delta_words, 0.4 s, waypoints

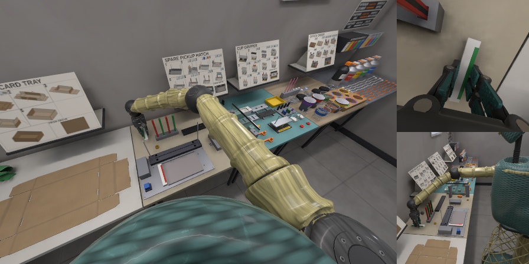R -399 730 650, 0 100 0, -91 0 -42, 22. Base. Head -11 48. Camera 760, 0 75 67, 100 0 0

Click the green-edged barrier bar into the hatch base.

R right 24 up 139 near 28 close 12 B500500500
